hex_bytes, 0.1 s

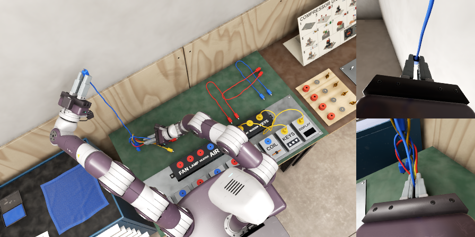R -341 1507 524, -89 44 -12, -14 0 99, 8. L -418 863 537, 45 -43 78, -87 1 50, 15. Base. Camera 1554, -11 91 39, 99 12 0

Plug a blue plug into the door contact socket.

800800800800800800F16800800800800800800FEE800800800
